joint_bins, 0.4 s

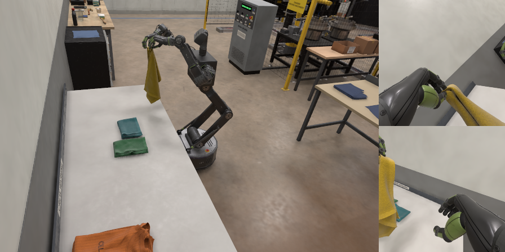R joints 121 46 -78 109 83 -65 70, 482 -69 1275, 27 47 -84, 93 12 36, 36, tips 14 21 124, 21 72 125, 4 72 125, -13 72 122, -28 75 109. L joints 115 56 -59 90 93 -66 12, 514 234 1383, 56 -33 -77, -66 39 -64, 0, tips 15 -43 122, 22 -59 126, 4 -56 124, -12 -51 122, -28 -53 109. Torso joints 386. Base. Camera 871 2022 2001, -30 -76 -58, -95 31 8

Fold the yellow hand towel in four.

96 165 124 152 133 168 143 118 128 126 128 128 132 128 128 132 128 128 131 128 128 131 128 115 117 141 102 164 128 80 0 128 128 128 128 128 128 128 128 128 128 128 128 128 128 128 128 128 128 128
